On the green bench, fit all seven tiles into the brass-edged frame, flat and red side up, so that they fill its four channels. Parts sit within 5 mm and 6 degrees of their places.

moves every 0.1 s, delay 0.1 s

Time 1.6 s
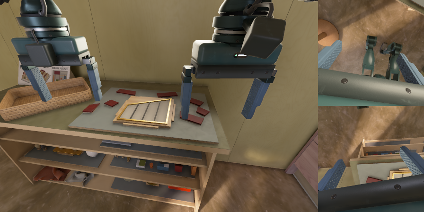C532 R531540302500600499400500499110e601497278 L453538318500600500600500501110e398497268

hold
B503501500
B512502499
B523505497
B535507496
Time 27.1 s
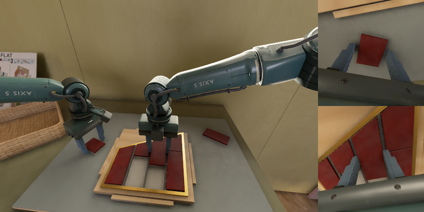C532 R504592326500600500600500490047e569511300 L444594335500600501453501412063e394519282

hold
hold
hold
hold
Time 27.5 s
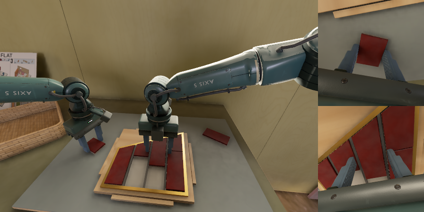C532 R504592326500600500600500490062e569511300 L444594335500600501453501412048e394519282

hold
R500499500 L500499500500500500492
R500492500 L500492500
R501485500 L501484500500501500500
R508483502501496500500 L507478496500505500500
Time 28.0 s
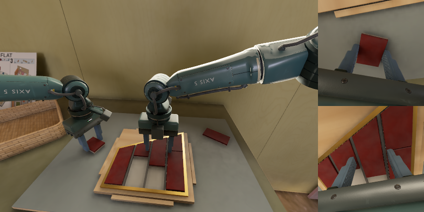C532 R504589325500600500600500490062e570510299 L444591335500600501452501412047e394518282

R516485506500492500500 L515477491500509500500
R527491511500486500500 L527482485500516500500
R536497514500481500500 L537490480500522500500
R544500516500478500500 L544495476500526500500e519490511
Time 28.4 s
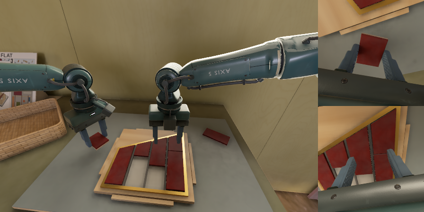C532 R513585329500600500600500506062e577509298 L453584330500600501437501423047e396515282

R548501518500475500500 L548498473500528500500e523490513
R549500519500474499500 L549499472500529500500e526493516
R550500519500474499500 L550500471499530500500e531495518
R549502518500474500500 L549502472499529500500e533495517
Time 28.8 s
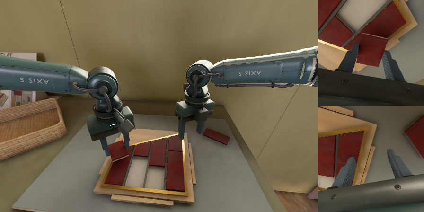C532 R534585337500600500590500543062e592514295 L474583318499600501410500457047e406511287

R549504518500474500500 L548504473500528499500
R544506517500476499500 L544505475500526499500
R537509514501480499500 L537507479500523500500
R527509510501486500500 L527508485500516500500
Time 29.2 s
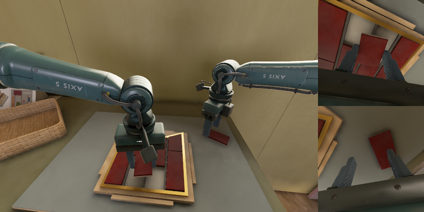C532 R554587344500600499569500572062e603520290 L494585306500600501400500497047e421510295

R516507506500491500500 L517506491500509499500
R506504503 L507503496500504499500
Re499497500
R500500500
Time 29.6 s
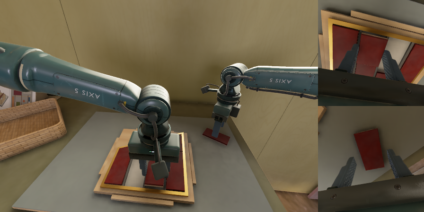C532 R560590346500600500560500580062e607522289 L501587303500600501401500510047e429511298

L499500500500500500500
hold
L500499500
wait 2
R500506500 L500502501
